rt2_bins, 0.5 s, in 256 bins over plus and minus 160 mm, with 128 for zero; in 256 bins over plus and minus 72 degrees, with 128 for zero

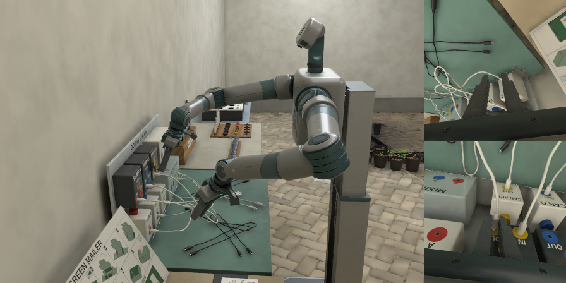R 711 10 212, 37 -1 -93, 1 100 0, 13. L 494 404 195, 47 -33 -82, 58 82 0, 25. Base. Camera 288 1671 887, 11 -94 -31, -99 -11 -3

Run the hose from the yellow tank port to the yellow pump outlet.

0 142 127 129 128 126 128 255 127 128 128 128 128 128 204 127 128 128
